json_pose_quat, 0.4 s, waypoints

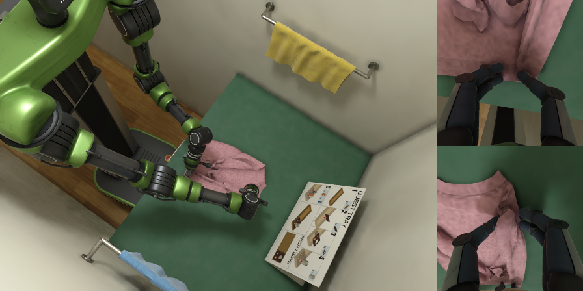R 664 -28 829, 0 0 -100, 0 -100 0, 30, tips 0 -24 145, 12 23 147, -12 23 147. L 387 7 826, 0 0 -100, 0 -100 0, 23, tips 0 21 145, 12 -19 147, -12 -19 147. Base. Camera 537 -327 2170, -6 34 -94, 91 40 9
{"right": {"position": [0.664, -0.028, 0.829], "rotation": [0.001, -1.000, 0.002, 0.001], "gripper": 0.030, "thumb": [0.000, -0.024, 0.145], "index": [0.012, 0.023, 0.147], "middle": [-0.012, 0.023, 0.147]}, "left": {"position": [0.387, 0.007, 0.826], "rotation": [0.001, 1.000, -0.001, 0.002], "gripper": 0.023, "thumb": [0.000, 0.021, 0.145], "index": [0.012, -0.019, 0.147], "middle": [-0.012, -0.019, 0.147]}, "base": [0.000, 0.000, 0.000]}

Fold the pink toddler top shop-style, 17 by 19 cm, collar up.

{"right": {"position": [0.664, -0.021, 0.881], "gripper": 0.035, "thumb": [0.000, -0.027, 0.146], "index": [0.012, 0.026, 0.147], "middle": [-0.012, 0.026, 0.147]}, "left": {"position": [0.386, 0.037, 0.847], "gripper": 0.030, "thumb": [0.000, 0.024, 0.145], "index": [0.012, -0.023, 0.147], "middle": [-0.012, -0.023, 0.147]}}
